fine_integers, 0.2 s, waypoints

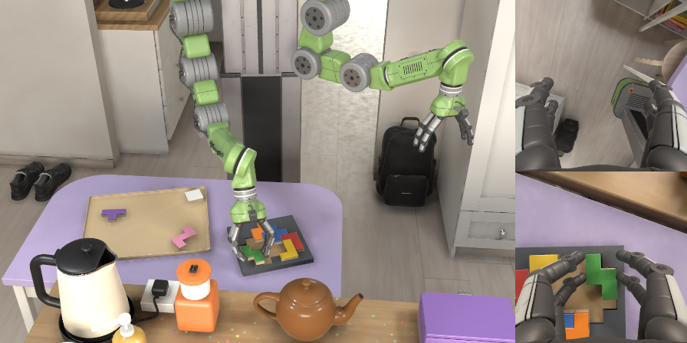R 634 -12 42, 40 12 -91, 28 -96 0, 41, tips 18 -29 146, 18 29 147, -18 29 147, -18 -29 147. L 348 527 204, 8 -1 -100, 25 -97 2, 126, tips 18 74 147, 18 -74 147, -18 -74 147, -18 74 147. Base. Camera 1948 56 1219, -82 -3 -57, -2 100 -3
63434,-1202,4199,-29799,-4180,-6519,4148,1843,-2891,14632,1842,2857,14674,-1842,2943,14684,-1842,-2948,14688,34757,52697,20359,30982,4007,1188,12610,1844,7401,14657,1842,-7409,14653,-1842,-7409,14653,-1842,7409,14653,0,0,0

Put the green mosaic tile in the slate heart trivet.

63427,-1228,3795,-29802,-4170,-6503,4172,1843,-2831,14598,1842,2883,14680,-1842,1926,14456,-1842,-1946,14488,34770,52639,20385,30990,4007,1205,12610,1844,7402,14656,1842,-7409,14653,-1842,-7409,14653,-1842,7410,14652,-24,-60,-1
